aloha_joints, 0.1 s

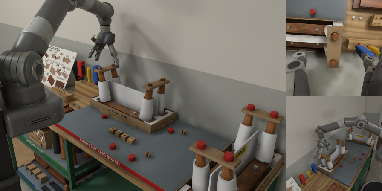R joints -39 53 -11 56 -14 86 -93, 656 397 1079, -1 1 -100, -11 99 1, 152, tips 0 -90 177, 30 121 160, 0 90 178, -30 120 161. Torso joints 856. Base. Camera -206 -923 1515, 60 70 -39, 75 -66 0
[-0.677, 0.931, -0.199, 0.973, -0.253, 1.495, -1.617, 1.00, 0.000, -0.090, 0.177, 0.030, 0.121, 0.160, 0.000, 0.090, 0.178, -0.030, 0.120, 0.161, 0.856, 0.000, 0.000, 0.000]

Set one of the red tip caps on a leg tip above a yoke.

[-0.677, 0.930, -0.199, 0.970, -0.255, 1.500, -1.619, 1.00, 0.000, -0.089, 0.176, 0.030, 0.125, 0.157, 0.000, 0.086, 0.178, -0.030, 0.125, 0.157, 0.857, 0.000, 0.000, 0.000]
